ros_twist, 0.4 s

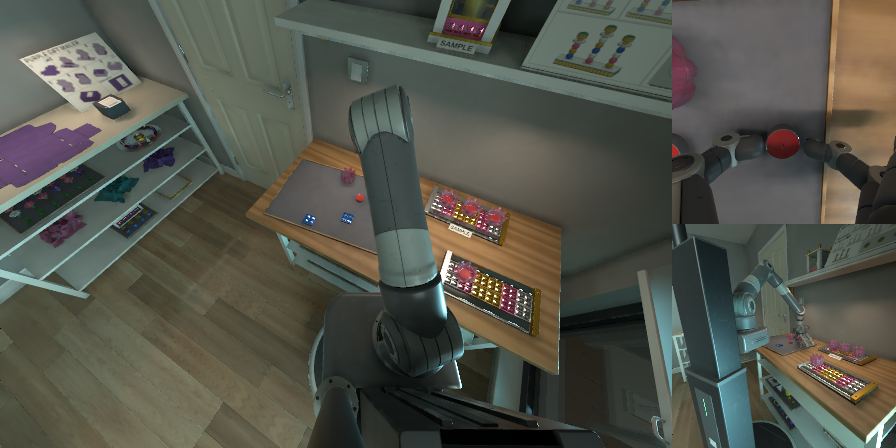R 599 -72 21, -2 -4 -100, -47 -88 5, 42, tips 0 -34 158, 30 125 157, 0 31 160, -30 124 157. Camera 9 157 824, 53 0 -85, 1 -100 0

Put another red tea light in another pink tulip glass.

twist: {linear: {x: -0.001, y: 0.001, z: 0.000}, angular: {x: 0.00, y: 0.00, z: 0.00}}
gripper: {position: 0.033}
thumb: {thumb_x: 0.000, thumb_y: 0.014, thumb_z: -0.001}
index: {index_x: 0.000, index_y: 0.000, index_z: 0.000}
middle: {middle_x: 0.000, middle_y: -0.012, middle_z: 0.000}
ring: {ring_x: 0.000, ring_y: 0.000, ring_z: 0.000}
